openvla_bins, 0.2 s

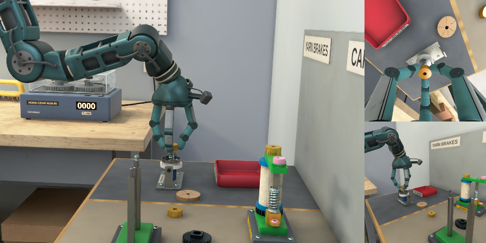R -26 53 1108, -3 98 20, -91 5 -41, 25, tips 0 -21 153, 17 10 152, -18 10 152. Camera 365, 3 -98 -20

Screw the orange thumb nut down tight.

129 128 128 127 171 136 45 128 125 129 132 130 130 124 131 130
